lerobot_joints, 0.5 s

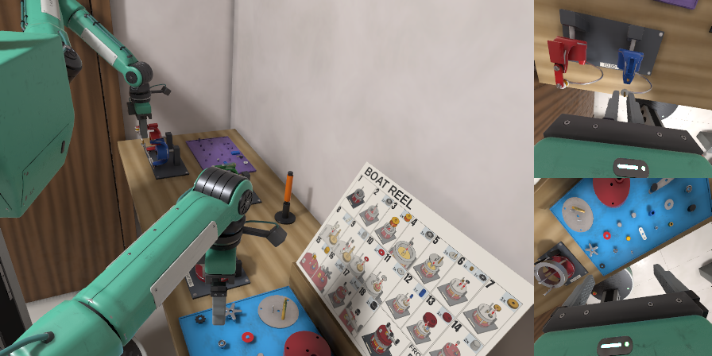R joints 69 53 -69 115 -100 98 -121, 517 -256 998, 0 0 -100, 0 -100 0, 110. L joints 48 122 -83 137 82 -54 41, 218 520 945, 0 0 -100, 36 -93 0, 15. Torso joints 680. Base. Camera 530 -764 1536, 9 86 -50, 100 -6 8
{"right_j1.pos": 69.2, "right_j2.pos": 53.5, "right_j3.pos": -69.4, "right_j4.pos": 115.3, "right_j5.pos": -99.5, "right_j6.pos": 98.4, "right_j7.pos": -121.1, "right_grip.pos": 100, "left_j1.pos": 47.9, "left_j2.pos": 121.8, "left_j3.pos": -83.2, "left_j4.pos": 137.4, "left_j5.pos": 81.8, "left_j6.pos": -54.3, "left_j7.pos": 40.9, "left_grip.pos": 14, "t1.pos": 680.0, "forward.pos": 0.0, "left.pos": 0.0, "turn_left.pos": 0.0}

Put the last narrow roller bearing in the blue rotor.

{"right_j1.pos": 69.2, "right_j2.pos": 53.5, "right_j3.pos": -69.4, "right_j4.pos": 115.3, "right_j5.pos": -99.5, "right_j6.pos": 98.3, "right_j7.pos": -121.1, "right_grip.pos": 100, "left_j1.pos": 49.1, "left_j2.pos": 113.9, "left_j3.pos": -77.5, "left_j4.pos": 117.5, "left_j5.pos": 92.5, "left_j6.pos": -60.2, "left_j7.pos": 26.0, "left_grip.pos": 14, "t1.pos": 680.1, "forward.pos": 0.0, "left.pos": 0.0, "turn_left.pos": 0.0}
